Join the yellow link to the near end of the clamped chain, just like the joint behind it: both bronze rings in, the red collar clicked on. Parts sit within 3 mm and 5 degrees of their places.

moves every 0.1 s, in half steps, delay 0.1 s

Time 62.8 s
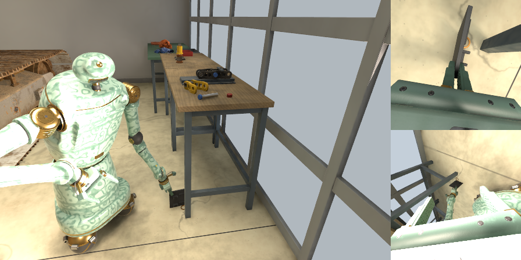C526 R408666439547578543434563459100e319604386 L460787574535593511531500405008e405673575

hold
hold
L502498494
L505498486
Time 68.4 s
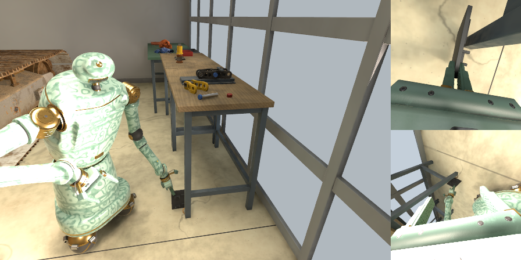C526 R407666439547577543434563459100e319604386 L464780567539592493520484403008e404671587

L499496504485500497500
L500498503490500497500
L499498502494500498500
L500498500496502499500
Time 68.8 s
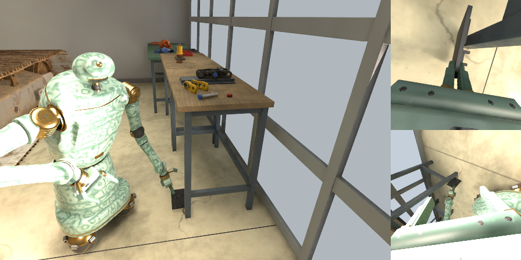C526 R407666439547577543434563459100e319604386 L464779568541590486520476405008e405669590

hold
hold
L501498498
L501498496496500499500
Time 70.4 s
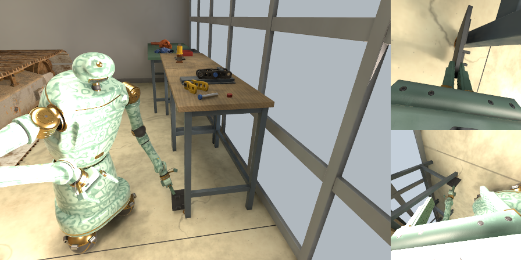C526 R408666439547578543434563459100e319604386 L465778565542589480519470407008e407669592

L500498497498500499500
hold
hold
hold
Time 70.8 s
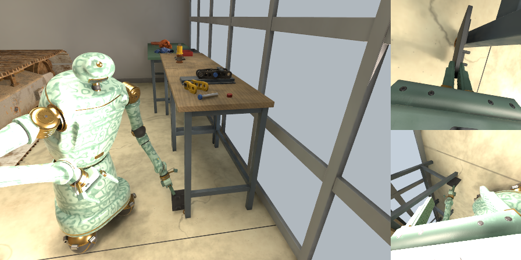C526 R408666439547578543434563459100e319604386 L465779565542589480520470407008e407669592

hold
L500498500
L499498502
L500498503
L499498504
hold
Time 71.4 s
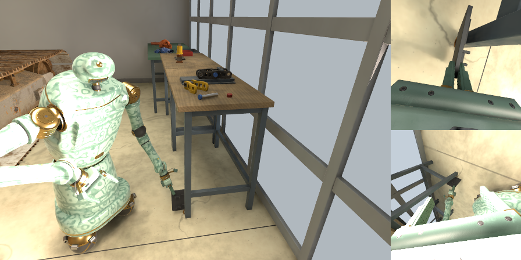C526 R408666439547578543434563459100e319604386 L465779565542589480519470407008e407669592

L499500504
L498500506
L498498506
L497496508
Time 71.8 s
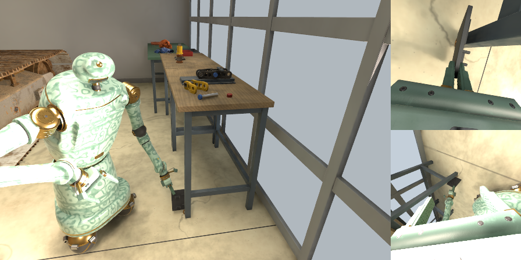C526 R408666439547578543434563459100e319604386 L464779566542589480519470407008e408669593

L499496509
L499498509
hold
L500498503
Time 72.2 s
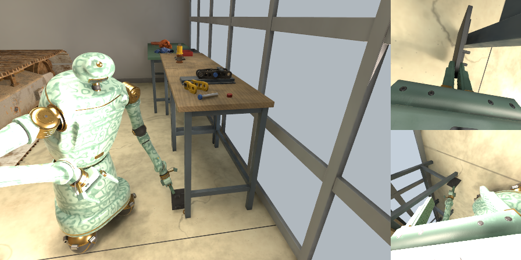C526 R408666439547578543434563459100e319604386 L464779568542589480519469407008e408668594

hold
hold
L499498504507500500500
L499500512516500502500
L506504509519500504500
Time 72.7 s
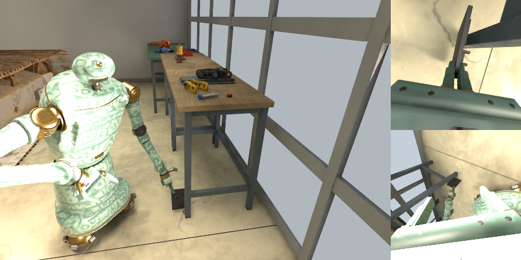C526 R408666439547578543434563459100e319604386 L464779569541590483519473406008e406669592

L515508503518500503500
L525514496516500502500
L526516492514500501500
L528516488513500502500
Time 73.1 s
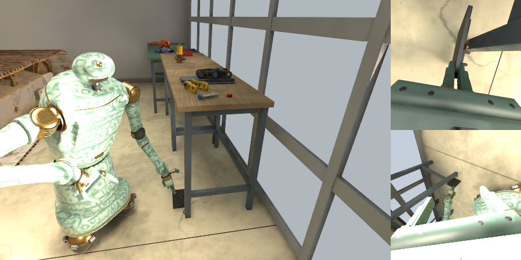C526 R408666439547578543434563459100e319604386 L468782569539592495520486403008e409672583

L525516489513500502500
L527516490513500502500
L524514488512502501500
L516508492507502500500
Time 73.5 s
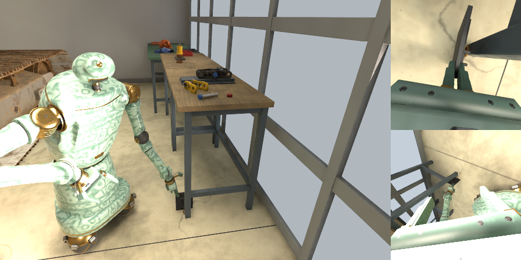C526 R408666439547578543434563459100e319604386 L474786567537593504520497402008e419673572

L505500496503500500500
L500498500
hold
hold
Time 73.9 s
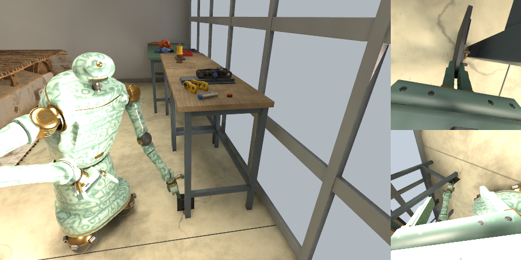C526 R408666439547578543434563459100e319604386 L475787567536593506520499402008e420673570

L501498498
L501500496
L500502493
L502500494
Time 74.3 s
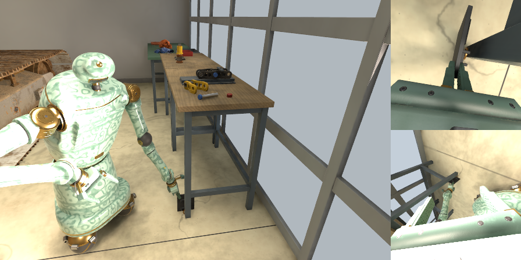C526 R408666439547578543434563459100e319604386 L475787566536593506520499402008e422672569

L503498492
L500498493
L500498493
L503496492
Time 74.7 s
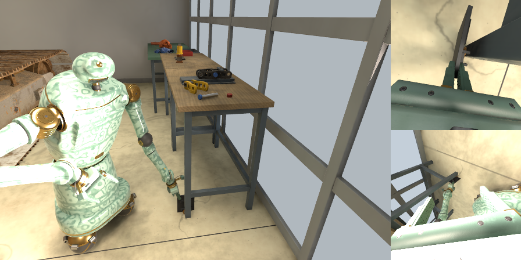C526 R408666439547578543434563459100e319604386 L475787564536593506520499402008e422672568

L502496494
L502498494
hold
hold
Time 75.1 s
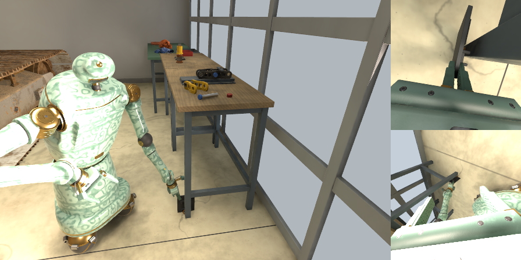C526 R408666439547578543434563459100e319604386 L475787564536593507520500402008e423672566

hold
L498498499
L497498500
L496498499
L496498499500500500500
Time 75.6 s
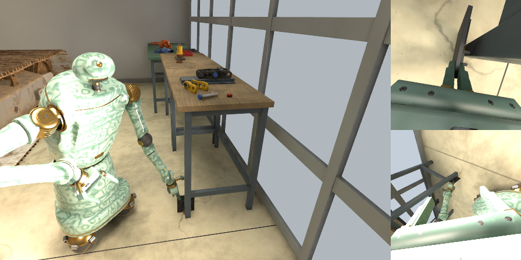C526 R408666439547578543434563459100e319604386 L475787564536593507520499402008e422672567

L493498500
L491498499
L491498499
L493498500
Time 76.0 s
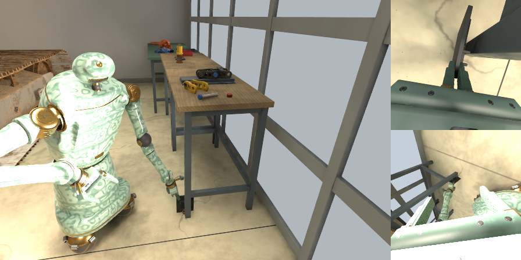C526 R408666439547578543434563459100e319604386 L473787563536593507520499402008e420673567

L493498500
L494498498
L494498498
L494498501
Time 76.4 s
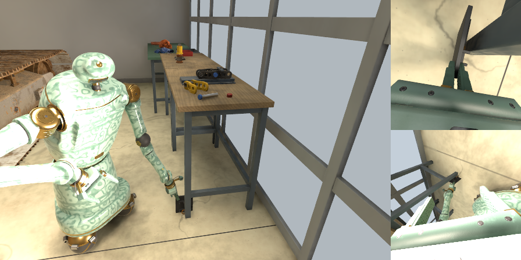C526 R408666439547578543434563459100e319604386 L472787563536593507520499402008e418673568

L494498501
hold
hold
L500496500
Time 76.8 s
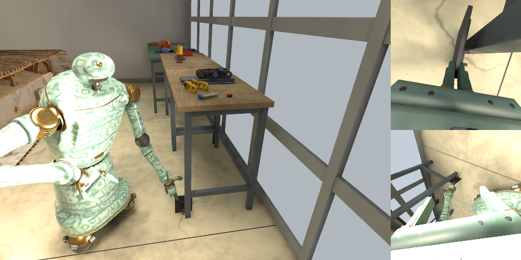C526 R408666439547578543434563459100e319604386 L471787563536593507520499402008e417673568

hold
hold
hold
hold
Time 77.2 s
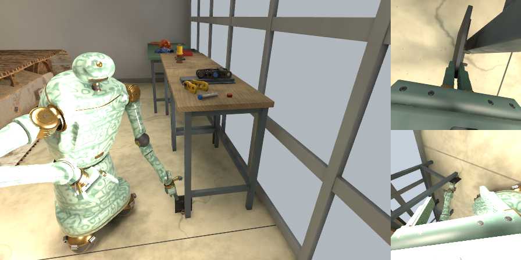C526 R408666439547578543434563459100e319604386 L471787563536593507520499402008e417673568

L502498501
L503498500
L504498498
hold
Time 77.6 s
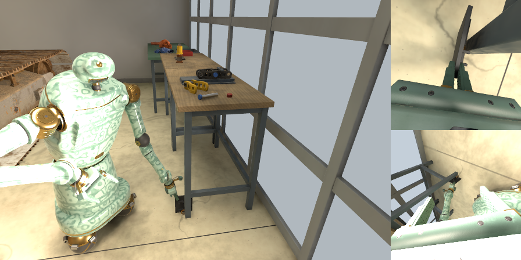C526 R408666439547578543434563459100e319604386 L472787563536593507520499402008e418673568

L502498497
L501498496
L501496496
L501496496
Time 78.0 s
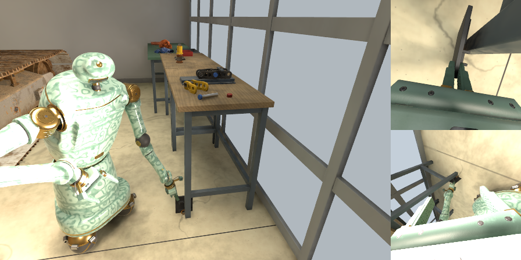C526 R408666439547578543434563459100e319604386 L472787562536593507520499402008e418673567

L500496497
L500494500
L499492502498500499500
L500490500
